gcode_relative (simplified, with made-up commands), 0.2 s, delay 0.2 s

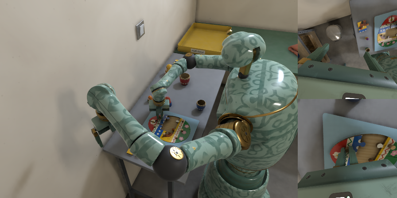R 502 28 38, 1 0 -100, -92 -40 -1, 12. L 520 398 309, 1 -1 -100, -48 -88 1, 110. Base. Camera 150 748 939, 36 -63 -68, -90 -43 -8

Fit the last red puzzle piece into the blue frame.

T1 G91 G1 X0.2 Y0.0 Z-1.6 A0.0 B0.0 C0.0 S0.0
